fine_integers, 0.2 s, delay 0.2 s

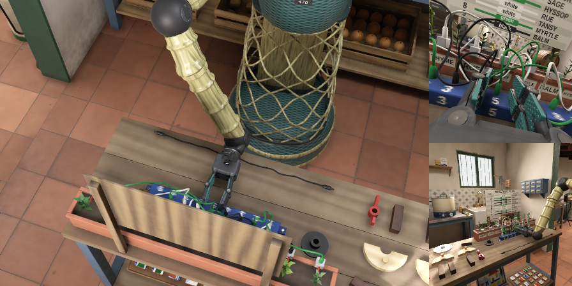R 892 -184 866, 99 -15 -4, -15 -99 0, 44. Base. Camera 1556 -59 2308, -51 -10 -85, -18 98 0
89183,-18387,86599,21858,-1677,21077,4403,0,0,0

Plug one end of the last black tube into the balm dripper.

83507,-17420,87830,23168,690,19805,4401,-1,0,1
